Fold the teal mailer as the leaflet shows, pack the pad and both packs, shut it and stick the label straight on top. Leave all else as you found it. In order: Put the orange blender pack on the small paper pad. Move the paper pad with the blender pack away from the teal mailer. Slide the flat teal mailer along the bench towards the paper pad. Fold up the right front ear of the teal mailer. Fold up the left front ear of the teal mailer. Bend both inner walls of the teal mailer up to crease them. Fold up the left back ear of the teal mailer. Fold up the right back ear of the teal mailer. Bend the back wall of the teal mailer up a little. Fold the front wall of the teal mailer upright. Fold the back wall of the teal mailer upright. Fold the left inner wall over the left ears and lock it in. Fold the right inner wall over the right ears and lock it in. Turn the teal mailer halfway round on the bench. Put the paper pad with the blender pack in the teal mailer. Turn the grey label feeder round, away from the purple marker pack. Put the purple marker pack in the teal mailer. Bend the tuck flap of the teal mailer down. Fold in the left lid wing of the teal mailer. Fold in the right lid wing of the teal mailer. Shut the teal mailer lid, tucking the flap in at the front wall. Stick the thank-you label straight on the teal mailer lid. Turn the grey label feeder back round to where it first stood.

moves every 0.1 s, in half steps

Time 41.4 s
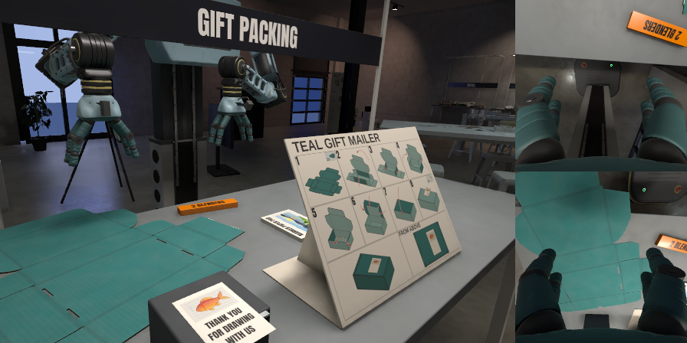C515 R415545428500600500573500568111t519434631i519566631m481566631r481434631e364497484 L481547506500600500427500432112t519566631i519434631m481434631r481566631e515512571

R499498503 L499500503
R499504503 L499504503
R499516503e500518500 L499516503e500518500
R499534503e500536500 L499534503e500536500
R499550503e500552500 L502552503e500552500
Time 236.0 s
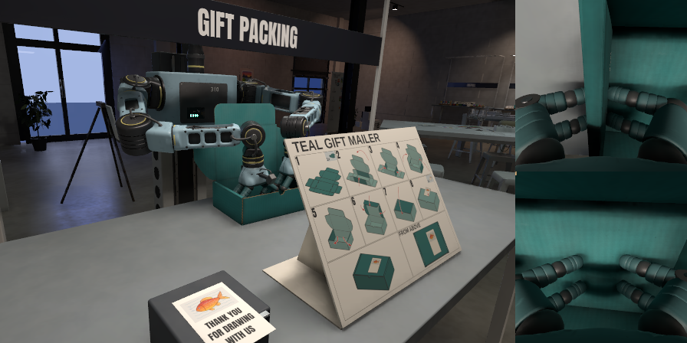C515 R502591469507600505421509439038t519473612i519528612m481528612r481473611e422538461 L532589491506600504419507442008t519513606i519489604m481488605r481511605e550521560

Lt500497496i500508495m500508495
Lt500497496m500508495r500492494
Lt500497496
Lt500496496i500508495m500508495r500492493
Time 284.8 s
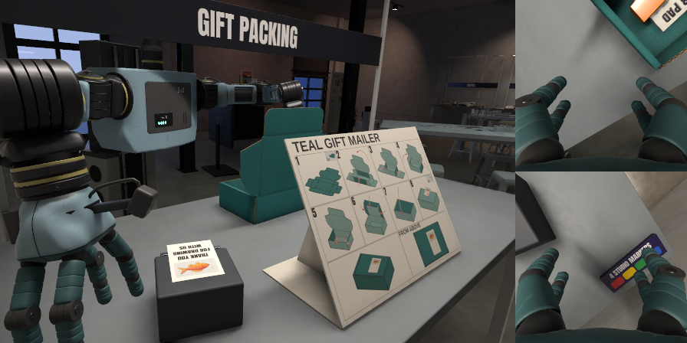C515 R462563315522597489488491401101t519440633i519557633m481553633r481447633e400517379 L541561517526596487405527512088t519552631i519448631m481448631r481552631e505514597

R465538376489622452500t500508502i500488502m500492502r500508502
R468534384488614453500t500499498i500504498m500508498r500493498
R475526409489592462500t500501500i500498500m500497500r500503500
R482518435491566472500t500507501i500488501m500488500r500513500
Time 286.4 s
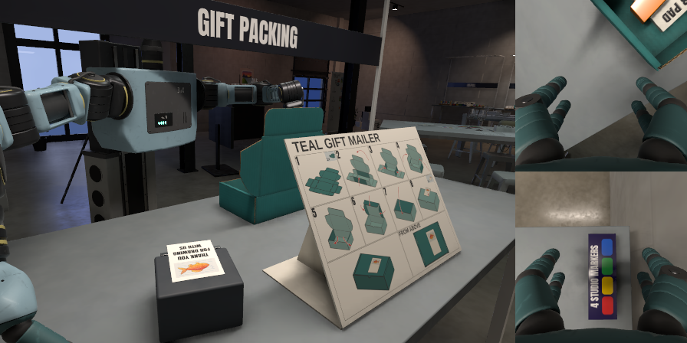C515 R456570292532586461423500437107t519438631i519561631m481561631r481438631e398521379 L542561517526596487405527512088t519552631i519448631m481448631r481552631e505514597

Rt500496500r500496500
hold
hold
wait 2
R497508502t500512500i500488500m500488500r500512500
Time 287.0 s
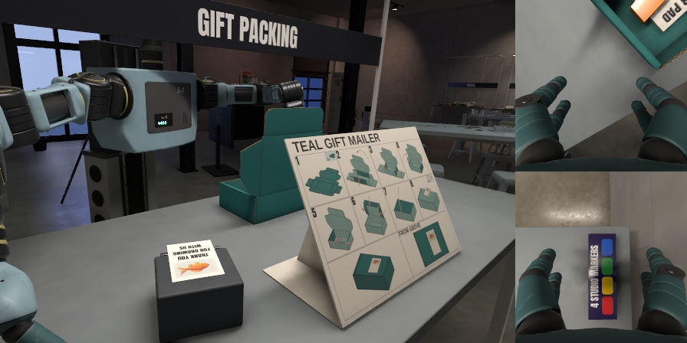C515 R456570292532586461423500437111t519434631i519566631m481566631r481434631e398521379 L542562517526596487405527512088t519552631i519448631m481448631r481552631e505514597

R495522503
R495544503t500511500i500489500m500489500r500511500
R493560504t500501500i500498500m500497500r500503500
R495564503t500505500i500491501m500491501r500509501
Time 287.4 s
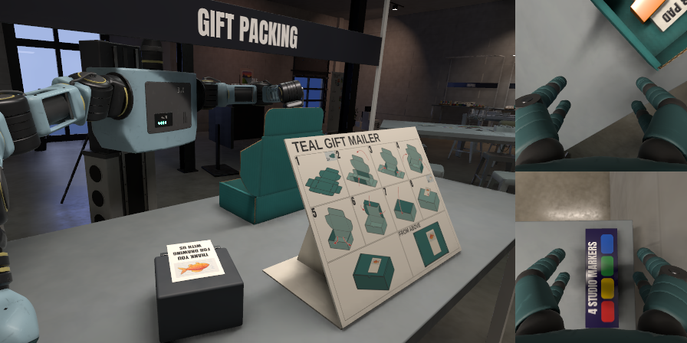C515 R456578292532587461422500437092t519446632i519554632m481554631r481446631e398523379 L542561517526596487405527512088t519552631i519448631m481448631r481552631e505514597

R495556503t500501500i500499500m500499500r500501500
R498540504t500504501i500494501m500494501r500506501
R498524504t500501500i500501500m500500499r500500499
Rt500504500i500495500m500494500r500506500
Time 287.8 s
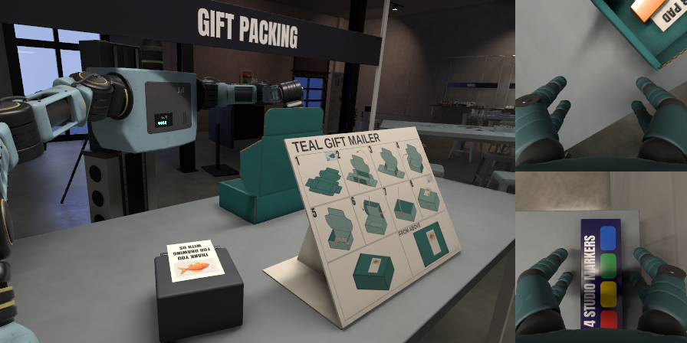C515 R455585293532587461423500437084t519450632i519550632m481549632r481451632e400526380 L542562517526596487405527512088t519552631i519448631m481448631r481552631e505514597

Rt500499499i500501499m500500499r500500499
R499498503i500502498m500503499r500497499
Rt500504499i500498499m500496499r500504499
Rt500511500i500490500m500489500r500511500
Rt500512500i500488500m500488500r500512500
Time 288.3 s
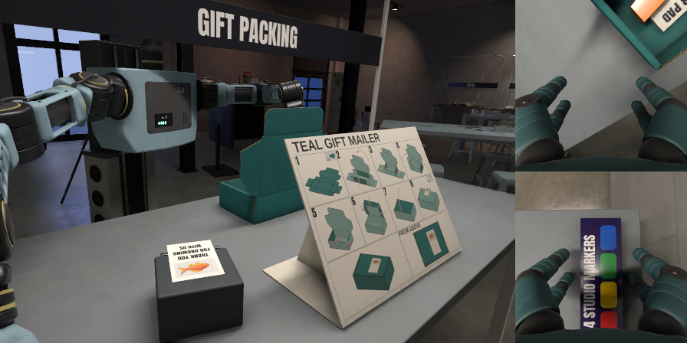C515 R455586293532586461423500437080t519452631i519549631m481547631r481453631e400527380 L542562517526596487405527512088t519552631i519448631m481448631r481552631e505514597

Rt500512500i500488500m500488500r500512500
Rt500505500i500489500m500495500r500505500
Rt500505500i500495500m500495500r500505500
Rt500504500i500495500m500496500r500505500
